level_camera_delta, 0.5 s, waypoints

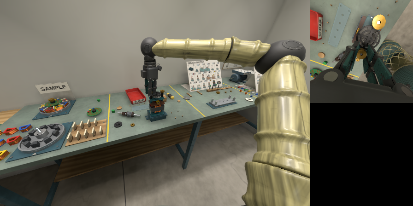R -25 277 554, 0 100 1, 47 1 -88, 22. Base. Head -15 33. Camera 479, 0 54 84, 100 0 0

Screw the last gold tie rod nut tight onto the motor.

R500499500500621501478 B500500500 E499500
